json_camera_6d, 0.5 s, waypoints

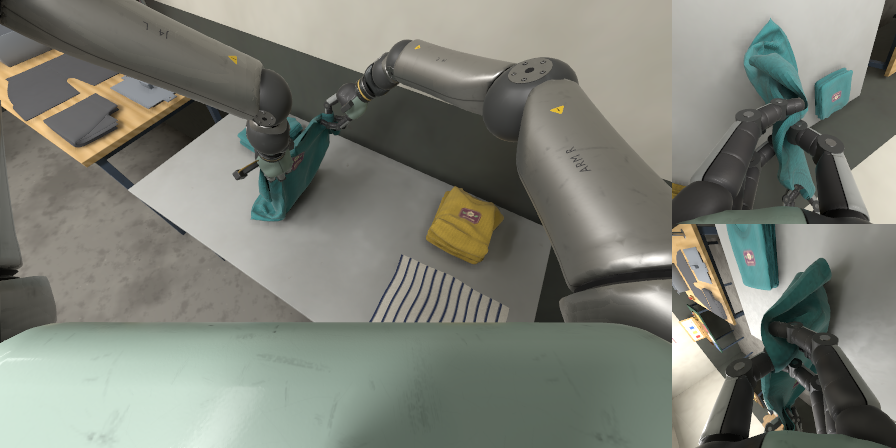R -24 -323 758, -64 18 75, 63 68 37, 0, tips 0 3 140, 23 -7 142, 0 16 150, -23 -8 140. L -167 -150 657, -21 5 98, -52 -85 -6, 0, tips 0 1 143, 23 12 141, 0 -13 150, -23 9 142. Base. Head 0 60. Camera 1594, 0 -49 -87
{"right": {"position": [-0.024, -0.323, 0.758], "rotation": [0.438, -0.710, 0.551, 0.630, 0.680, 0.375], "gripper": 0.000, "thumb": [0.000, 0.003, 0.140], "index": [0.023, -0.007, 0.142], "middle": [0.000, 0.016, 0.150], "ring": [-0.023, -0.008, 0.140]}, "left": {"position": [-0.167, -0.150, 0.657], "rotation": [-0.829, 0.520, -0.205, -0.519, -0.853, -0.062], "gripper": 0.000, "thumb": [0.000, 0.001, 0.143], "index": [0.023, 0.012, 0.141], "middle": [0.000, -0.013, 0.150], "ring": [-0.023, 0.009, 0.142]}, "base": [0.000, 0.000, 0.000], "head": [0.001, 1.050]}

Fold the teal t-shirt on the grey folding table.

{"right": {"position": [0.003, -0.290, 0.778], "rotation": [0.438, -0.710, 0.552, 0.630, 0.680, 0.375], "gripper": 0.000, "thumb": [0.000, 0.015, 0.133], "index": [0.023, -0.006, 0.141], "middle": [0.000, -0.008, 0.140], "ring": [-0.023, -0.007, 0.141]}, "left": {"position": [-0.141, -0.117, 0.677], "rotation": [-0.820, 0.531, -0.215, -0.531, -0.845, -0.063], "gripper": 0.000, "thumb": [0.000, -0.017, 0.131], "index": [0.023, 0.012, 0.141], "middle": [0.000, 0.010, 0.140], "ring": [-0.023, 0.012, 0.140]}, "base": [0.000, 0.000, 0.000], "head": [0.002, 1.047]}
